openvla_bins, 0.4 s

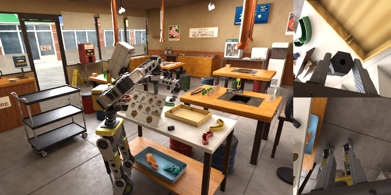R 64 -35 1212, 4 95 32, -19 32 -93, 24. L 271 14 1792, -8 67 74, -27 70 -66, 40. Base. Camera 798, -3 -94 -33

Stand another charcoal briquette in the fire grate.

128 128 128 128 128 128 55 97 104 189 126 39 69 69 128 128 128
